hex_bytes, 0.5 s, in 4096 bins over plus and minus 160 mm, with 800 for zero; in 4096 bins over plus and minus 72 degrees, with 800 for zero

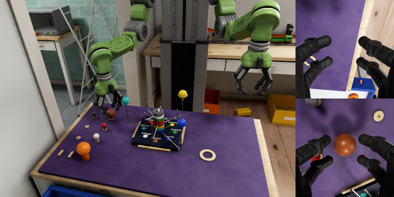R -201 559 848, 0 100 0, 75 0 66, 39, tips 18 -27 146, 18 28 146, -18 28 146, -18 -27 147. L 350 424 732, 0 100 0, 99 0 -15, 38, tips 19 27 146, 18 -27 146, -18 -27 146, -18 27 146. Base. Camera 1408, -3 52 85, 100 6 0

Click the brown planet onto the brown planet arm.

8007FE8E3800800800DB88008987F38007437E080074E7E48008B47E4800800800800800800B29800800800800800800800800800800800800800800800
